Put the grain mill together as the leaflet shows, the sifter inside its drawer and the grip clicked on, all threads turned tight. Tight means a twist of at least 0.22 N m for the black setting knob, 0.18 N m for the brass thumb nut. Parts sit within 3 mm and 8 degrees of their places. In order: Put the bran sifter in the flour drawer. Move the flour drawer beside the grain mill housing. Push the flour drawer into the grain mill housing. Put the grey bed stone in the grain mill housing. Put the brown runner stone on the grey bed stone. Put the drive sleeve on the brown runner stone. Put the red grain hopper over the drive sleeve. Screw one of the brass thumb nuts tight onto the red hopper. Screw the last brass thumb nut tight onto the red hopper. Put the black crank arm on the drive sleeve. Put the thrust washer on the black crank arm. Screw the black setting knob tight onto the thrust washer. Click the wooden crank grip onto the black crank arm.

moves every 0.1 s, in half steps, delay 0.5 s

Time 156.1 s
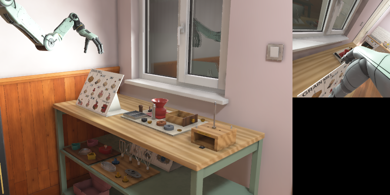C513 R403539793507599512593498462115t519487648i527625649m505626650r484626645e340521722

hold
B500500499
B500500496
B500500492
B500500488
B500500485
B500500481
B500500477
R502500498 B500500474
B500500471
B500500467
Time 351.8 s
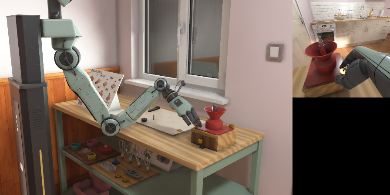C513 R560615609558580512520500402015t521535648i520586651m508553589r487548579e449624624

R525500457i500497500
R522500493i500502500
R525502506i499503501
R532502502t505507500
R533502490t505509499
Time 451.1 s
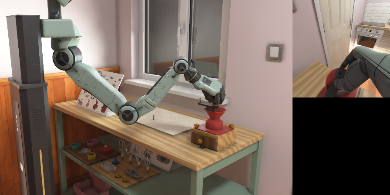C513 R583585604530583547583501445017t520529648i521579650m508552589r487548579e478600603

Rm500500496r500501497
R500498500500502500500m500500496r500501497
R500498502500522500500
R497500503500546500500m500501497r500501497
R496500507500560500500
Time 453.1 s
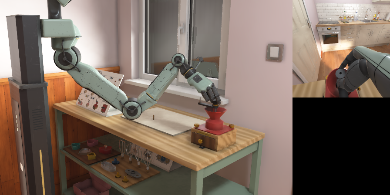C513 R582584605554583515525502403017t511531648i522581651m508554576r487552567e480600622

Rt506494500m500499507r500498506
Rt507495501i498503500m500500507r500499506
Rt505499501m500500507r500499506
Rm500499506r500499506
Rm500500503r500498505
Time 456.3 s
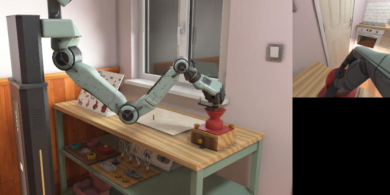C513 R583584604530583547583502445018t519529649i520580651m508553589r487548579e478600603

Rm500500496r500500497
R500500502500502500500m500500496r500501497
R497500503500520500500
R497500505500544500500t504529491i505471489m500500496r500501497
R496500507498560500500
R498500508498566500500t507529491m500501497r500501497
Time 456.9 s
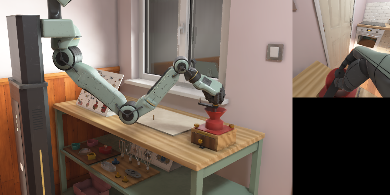C513 R583585604530583547583502445015t519531648i521579650m508553583r487549574e478600603

R498500508498570500500
R495498505498570500500t509526492i501472489m500501498r500502499
R495498503498548500500t512526492
Rt514528492i502471489
R500500500
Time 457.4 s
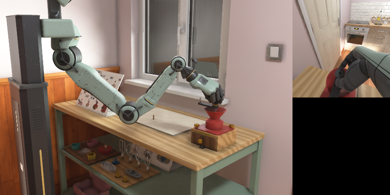C513 R583585605544583535560502420014t515533648i524579651m508553578r487550569e478602614

Rt516529491
Rt514525493i503475491
Rt506510498i501489497
Rt500499500i501500500
Ri500501500
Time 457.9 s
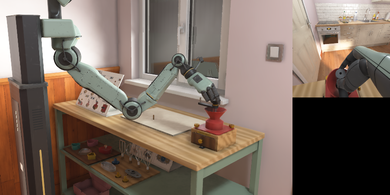C513 R583584605554583515525502403015t512532648i521579650m508554575r487552568e480600622

Rt501499500
Ri499500500
Rt501498500i500501500
Rt502495500i499506499m500499503r500499502
Rt506492501i499509499m500498508r500498506
Rt506495501i499506500m500498509r500499506
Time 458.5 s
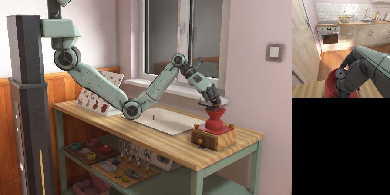C513 R583584605554583515524501403018t511530648i521581651m508554575r487552568e480600622

Rm500499508r500499507
Rt502501500m500500506r500499506
Ri500499500r500498505
hold
Rt501500500m500501501
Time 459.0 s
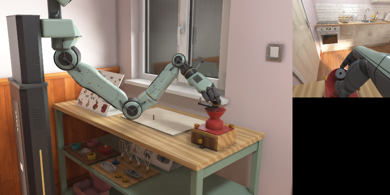C513 R583585605554583514524501403028t517523648i519589650m508552583r487550573e480600622

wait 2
R479480493500496500500t500499501i500501500
R457460491500492500500t500499500
R444450511495484503500
R438454540490476506500m500500501
R443476570493472504500
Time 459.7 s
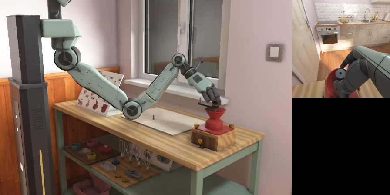C513 R583584605554583514524501403028t519524648i519589650m508553589r487548580e480600622

R453500589497472503500
R461516598501472502500
R465524598504474501500
R465532598506474501500
R466532597506474501500
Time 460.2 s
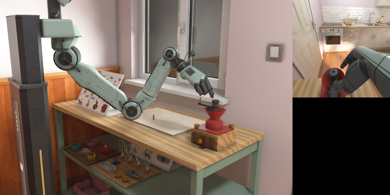C513 R568574612550585519540497408029t519523648i519590650m508553590r487548580e478601624

R464532596506474500500
R462532596506474500500
R460530593506476500500
R460528593506476500500
R456528592504474499500
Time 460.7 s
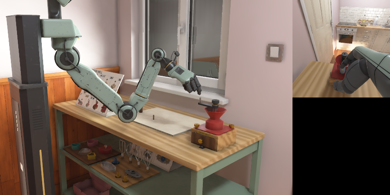C513 R558580637544584531559499419029t519523648i519590650m508553590r487548580e469609633

R453528591504474499500
R451528589504474499500
R449528588502474499500
R445528587502476499500
R442528584502476499500
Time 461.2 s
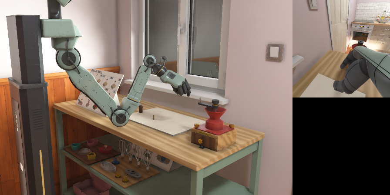C513 R547588663535582544576502435029t519523648i519590650m508553590r487548580e457617640

R440528582500476498500
R439530580500478500500
R437534577500478500500
R436536575500478498500
R433538572500480500500
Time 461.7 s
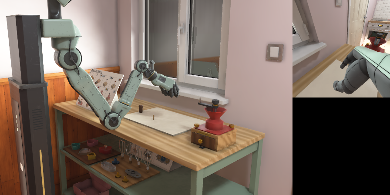C513 R532596688525581553589502455029t519523648i519590650m508553590r487548580e445623644

R429540569498482500500
R428546565498484500500
R430550559500486500500
R438548550500488500500
R447544540500490502500
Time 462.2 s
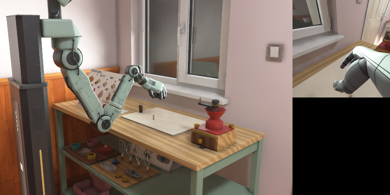C513 R513605710515581557597500475029t519523648i519590650m508553590r487548580e432628645

R458536529
R468528519502496500500
R483514510
hold
hold
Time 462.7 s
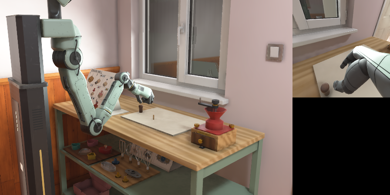C513 R494618726508582557599499487029t519523648i519590650m508553590r487548580e420631643

hold
R502518515t500503500i500495499
R503536530t500505500i500494499
R503538530i500495500
R504530524t500504500i500496500
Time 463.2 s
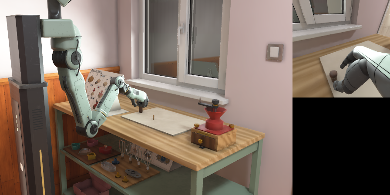C513 R489623730506582557599500490029t519523648i519590650m508553590r487548580e417632640

R501516511500500500500t500503500i500496500
R500504502t500503500i500496500
Rt500503500i500496500
Rt500504500i500496500
Rt500504500i500496500
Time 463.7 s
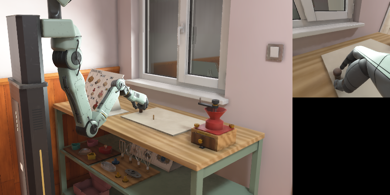C513 R489630735506582557599500490022t519527648i520585650m508553590r487548580e416632641

Rt500504500i500496500
R500500500t500504500i501496500
Rt500504500i501496500
Rt500504500i501496500
Rt500506498i500494498m499500499
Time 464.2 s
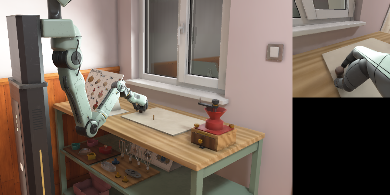C513 R489631736506582557599500490014t519532649i520579650m508553590r487548580e416632641

Rt502520494i503480493m500500496r500501497
Rt504533487i506468486r500500496
R500496500t504536485i507466484m500500496
R502480499t504537484i507465483m500500496r500500497
R508460494500502502500m500500496r500500497
